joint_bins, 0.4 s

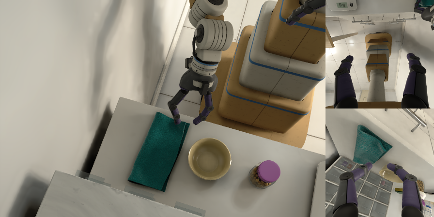R joints 6 18 -26 96 1 -62 -89, 465 -262 872, 59 -4 -81, -37 87 -32, 35, tips 0 -26 146, 0 26 146. L joints 109 -16 -93 90 -82 19 -73, 282 -32 1117, 0 0 -100, 0 -100 0, 126, tips 0 75 146, 0 -74 147. Torso joints 637. Camera 759 -225 1700, -34 -12 -93, -30 95 -1

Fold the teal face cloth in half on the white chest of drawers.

121 99 170 128 98 118 147 71 128 128 128 128 128 128 128 128 128 128 128 128 128 255 128 128 128 128 128 128 128
